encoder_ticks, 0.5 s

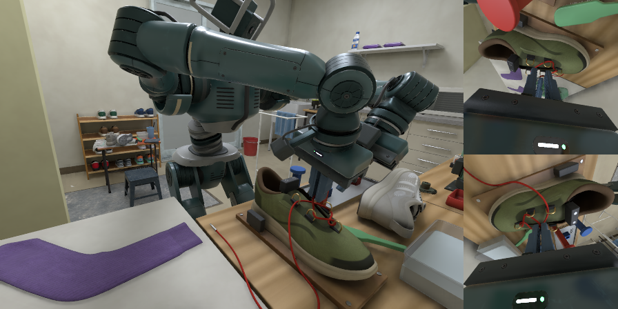R joints 105 27 -111 72 -50 79 131, 517 -103 941, -22 31 -92, -97 2 24, 5. L joints 91 13 -89 63 -59 76 140, 520 -49 952, -21 -52 -83, 97 -1 -24, 16. Torso joints 337. Base. Camera 722 -453 1129, -77 55 -31, 57 82 5
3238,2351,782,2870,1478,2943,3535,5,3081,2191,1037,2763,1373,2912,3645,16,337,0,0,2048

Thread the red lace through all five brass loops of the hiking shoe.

3275,2328,742,2944,1430,2963,3603,0,3025,2305,1071,2925,1387,2799,3662,16,337,0,0,2048
